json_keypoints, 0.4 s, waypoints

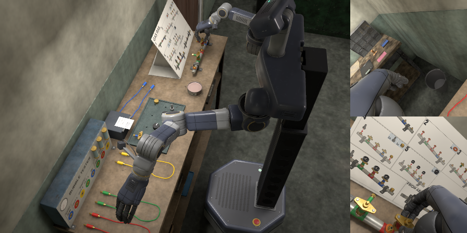R 390 -545 126, 0 0 -100, 99 -10 0, 12, tips 15 33 124, 24 60 125, 6 60 126, -10 42 56, -22 42 51. L 451 609 342, 0 0 -100, -41 -91 1, 96, tips 15 12 123, 21 -106 124, 4 -106 125, -13 -107 122, -28 -104 102. Base. Camera 166 1071 1428, 16 -61 -78, -98 -21 -3
{"right": {"points": [390.2, -544.8, 246.2, 374.3, -543.6, 126.2, 406.0, -546.9, 126.2], "thumb": [15.4, 33.0, 124.5], "index": [23.5, 60.1, 125.0], "middle": [6.4, 59.6, 126.0], "ring": [-10.4, 42.3, 55.7], "little": [-22.1, 41.8, 50.9]}, "left": {"points": [451.4, 609.4, 461.5, 427.5, 555.9, 341.8, 474.9, 661.8, 341.2], "thumb": [15.1, 12.0, 123.1], "index": [21.1, -105.7, 124.2], "middle": [4.0, -106.2, 125.3], "ring": [-12.5, -106.9, 121.5], "little": [-28.1, -104.4, 102.2]}, "base": [0.0, 0.0, 0.000]}

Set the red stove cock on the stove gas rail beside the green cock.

{"right": {"points": [389.3, -543.0, 226.9, 381.8, -544.6, 106.8, 401.7, -546.2, 107.2], "thumb": [16.5, 51.0, 118.6], "index": [22.8, 52.3, 122.5], "middle": [5.3, 49.8, 121.0], "ring": [-9.7, 41.8, 55.9], "little": [-21.6, 41.8, 50.8]}, "left": {"points": [451.3, 610.2, 461.2, 427.4, 556.6, 341.5, 474.9, 662.5, 340.9]}, "base": [-0.4, 0.5, 0.000]}
